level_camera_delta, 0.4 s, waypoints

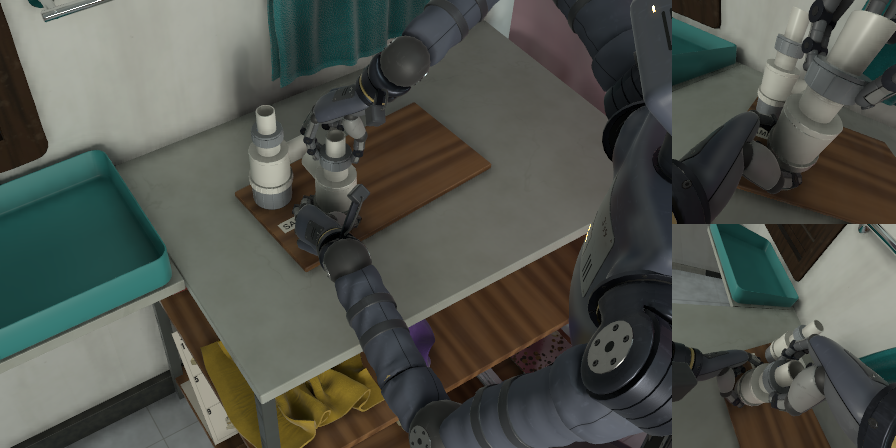R -11 986 1062, 0 100 0, -96 0 28, 46, tips 14 16 124, 24 76 125, 6 77 125, -10 40 63, -21 39 57. L -13 1124 1058, 36 57 74, 90 0 -44, 62, tips 16 -8 125, 24 -86 125, 6 -86 125, -10 -43 56, -22 -42 51. Base. Camera 1165, -1 74 68, 100 1 0

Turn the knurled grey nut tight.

R500500500500596500485t505542486i498477494m500477493r500500496l500500497 L500500500500500500486t503455489i497523497m500522495r500500500l500500500 B500500500
